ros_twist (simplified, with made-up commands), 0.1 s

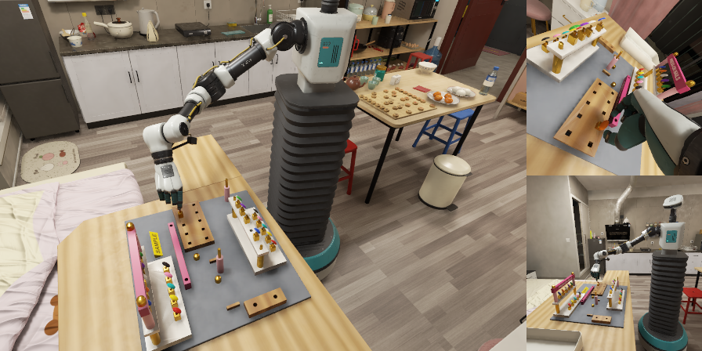R 434 -601 96, 0 0 -100, 97 24 0, 17, tips 15 24 124, 15 69 125, 7 43 74, -10 40 66, -21 39 60. Base. Camera 1205 -486 801, -77 17 -62, 18 98 5

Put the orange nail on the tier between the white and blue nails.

twist: {linear: {x: 0.001, y: -0.007, z: -0.112}, angular: {x: 0.00, y: 0.00, z: 0.00}}
gripper: {position: 0.017}
thumb: {thumb_x: 0.000, thumb_y: 0.000, thumb_z: 0.000}
index: {index_x: 0.000, index_y: 0.000, index_z: 0.000}
middle: {middle_x: 0.000, middle_y: 0.000, middle_z: 0.000}
ring: {ring_x: 0.000, ring_y: 0.000, ring_z: 0.000}
little: {little_x: 0.000, little_y: 0.000, little_z: 0.000}
cmd_vel: {linear: {x: 0.000, y: 0.000}, angular: {z: 0.00}}
